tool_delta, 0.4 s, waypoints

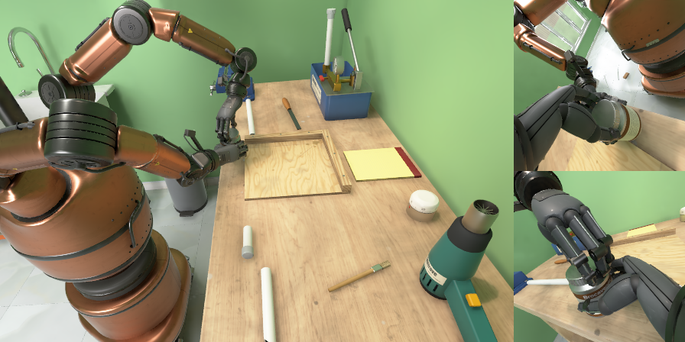R -120 499 758, -3 34 94, 100 1 2, 58, tips 13 5 105, 18 75 105, 3 75 105, -10 75 102. L -122 458 761, 0 100 -1, 48 1 88, 51, tips 14 -7 105, 18 -70 105, 3 -71 105, -10 -67 102. Camera 573, -5 63 78, 100 7 0

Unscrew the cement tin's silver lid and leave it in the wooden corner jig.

R501500501473501510485t505554479i499467493m501482497r500492500 L501499499500500466482t505448478i499534490m501520495r500508499
